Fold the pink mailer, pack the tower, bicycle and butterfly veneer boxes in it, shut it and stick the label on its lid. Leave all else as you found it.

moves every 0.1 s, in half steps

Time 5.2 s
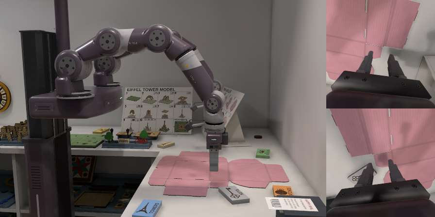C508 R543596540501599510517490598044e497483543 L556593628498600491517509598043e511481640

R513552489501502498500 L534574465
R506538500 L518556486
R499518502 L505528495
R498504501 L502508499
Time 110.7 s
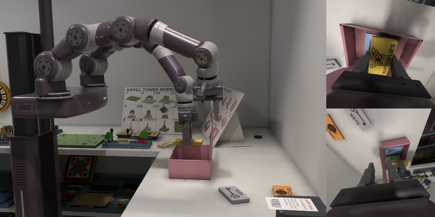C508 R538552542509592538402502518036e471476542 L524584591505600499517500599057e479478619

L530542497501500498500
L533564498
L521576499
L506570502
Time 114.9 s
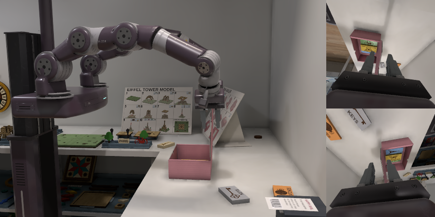C508 R539559544508592539401502516036e473481542 L553558629495592461599498483036e494474654

L498498499502500501500
hold
R499498498
R497498497
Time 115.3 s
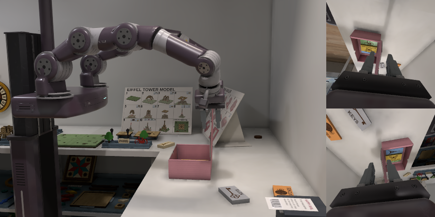C508 R539559544508592539401502516036e473481542 L553558629495592462599498483036e494474654

hold
hold
R498514508500502500494 L496516491498502499494
R496530515 L496532484
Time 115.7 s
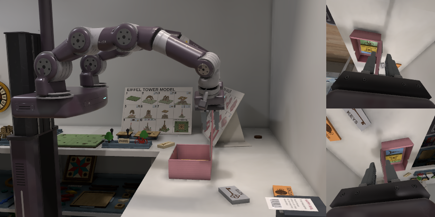C508 R539561545508592539402502517030e473482542 L553561627495592461598498482030e494475654

R497538518500504500500 L497538481500502500500
R496534515499504498494 L496532482501502498494
R496520509 L494520490
R497502503500500500494 L497504497498500499494
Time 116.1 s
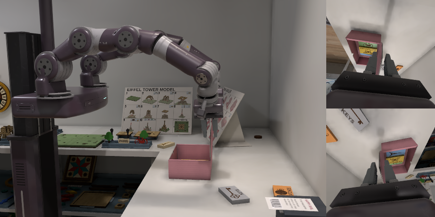C508 R539567547509592538402502519018e473484544 L553567624495592461598498481017e495479652

hold
R498498499500500500494 L498498501500500500494
hold
R496498501500500500496 L498498499500500500496
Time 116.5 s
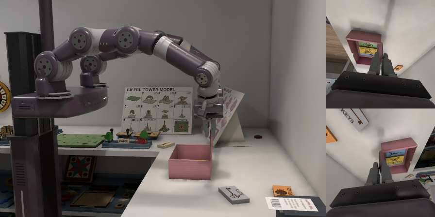C508 R539567547509592538402502519006e474484544 L553567624494592461598498481005e495480652

R496498501
R498498501500500500497 L498498501501500498497
hold
hold
R498498499
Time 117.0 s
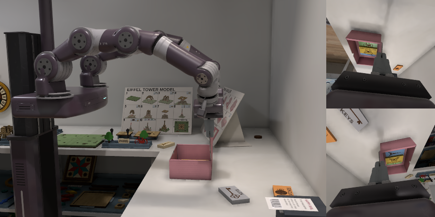C508 R539567547509592538402501519002e474484544 L553567625495592461598498481002e495480652

hold
L498498499500500500504
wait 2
Re504488499 Le504500499
Re509484498 Le504502499
hold
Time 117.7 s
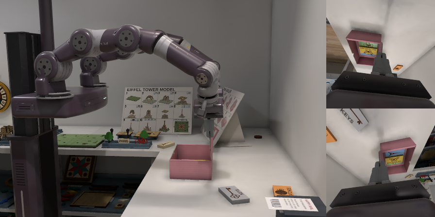C508 R539567547509592538402501519002e474482543 L553567624495592461598497481002e496479652

Re507490498 Le502508501
hold
hold
R493498502500502494500 L491498502499498496500
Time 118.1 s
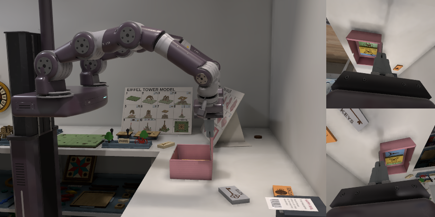C508 R539567547509592538402501519002e475480543 L553567624495592461598497481002e496479652

R487498503499506489500 L485498502498494491500
R480500505499518487500 L479500503497484489500
R476500506500530485500 L474500504495472488500
R471502509503546488500 L469502500492452492500
